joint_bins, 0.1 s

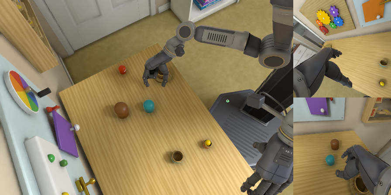R joints 82 -9 -10 97 40 -61 -17, 329 -451 92, 44 31 -84, 57 -82 0, 30, tips 15 15 124, 15 78 125, 7 43 74, -10 40 66, -21 39 60. L joints -64 36 27 97 -42 -96 36, 462 -47 289, 3 -7 -100, -97 -25 -1, 96, tips 15 12 123, 21 -106 124, 4 -106 125, -13 -107 122, -28 -104 102. Torso joints 664. Camera 659 -184 898, -30 -29 -91, -60 80 -6

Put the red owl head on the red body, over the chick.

130 138 132 118 130 129 128 80 128 128 128 128 128 128 128 128 128 128 128 128 128 128 128 128 128 128 128 128 128 128 255 128 128 128 128 128 128 128 128 128 128 128 128 128 128 128 128
